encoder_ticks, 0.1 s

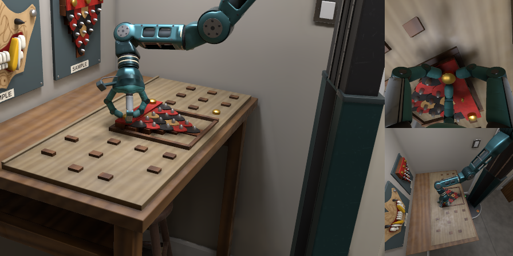R joints 14 28 56 36 -101 66, 502 -38 45, 1 -1 -100, 21 -98 1, 32, tips 0 -24 136, 21 12 136, -21 12 136. Torso joints 829. Base. Camera 336 1295 601, -2 -92 -39, -100 -1 7
2204,2367,2685,2457,898,2797,32,0,-24,136,21,12,136,-21,12,136,829,0,0,2048

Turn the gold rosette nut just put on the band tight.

2173,2456,2521,2334,811,2509,32,0,-24,136,20,12,136,-21,12,136,829,0,0,2048
